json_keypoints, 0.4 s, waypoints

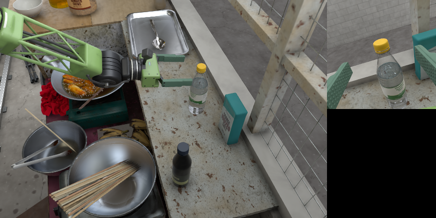R 1295 254 195, 99 -10 -14, -10 -100 0, 104. Base. Camera 1070 -384 774, 16 64 -75, 97 -25 -1
{"arm": {"points": [1176.4, 265.3, 211.8, 1300.8, 315.4, 195.8, 1288.7, 192.1, 195.2]}, "base": [0.0, 0.0, 0.000]}

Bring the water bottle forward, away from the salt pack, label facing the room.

{"arm": {"points": [1205.6, 229.0, 213.2, 1315.5, 301.1, 197.3, 1331.1, 190.3, 196.8]}, "base": [0.0, 0.5, 0.001]}
